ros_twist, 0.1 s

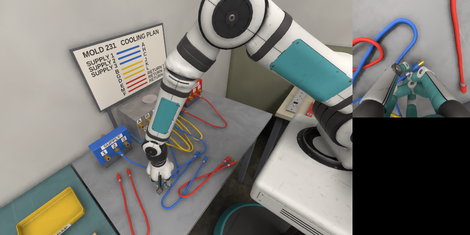R 473 269 25, 2 2 -100, 99 -11 2, 14, tips 0 -11 148, -15 4 119, 9 15 150, -9 15 150, 21 7 91. Base. Camera 140 459 678, 57 -53 -63, -73 -68 -9

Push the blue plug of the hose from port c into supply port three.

twist: {linear: {x: 0.075, y: -0.003, z: 0.123}, angular: {x: 0.06, y: -0.01, z: -0.22}}
gripper: {position: 0.000}
thumb: {thumb_x: 0.000, thumb_y: 0.000, thumb_z: 0.000}
index: {index_x: 0.000, index_y: 0.000, index_z: 0.000}
middle: {middle_x: 0.000, middle_y: 0.000, middle_z: 0.000}
ring: {ring_x: 0.000, ring_y: 0.000, ring_z: 0.000}
little: {little_x: 0.000, little_y: 0.000, little_z: 0.000}
cmd_vel: {linear: {x: 0.000, y: 0.000}, angular: {z: 0.00}}
